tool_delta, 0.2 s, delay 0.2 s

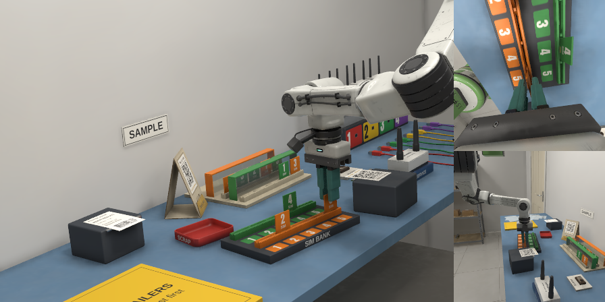R 187 535 1615, 0 100 0, -68 0 73, 14. Base. Camera 607, -2 25 97, 100 8 0

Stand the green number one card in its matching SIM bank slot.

R490519456500500500495 B500500500
